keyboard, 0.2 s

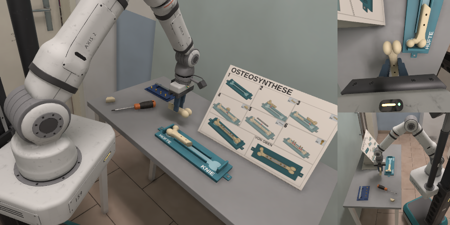R 105 514 809, 0 100 0, -60 0 -80, 21. Base. Camera 596, 7 56 83, 99 -12 0

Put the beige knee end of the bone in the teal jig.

> a4 s54 e2 x21
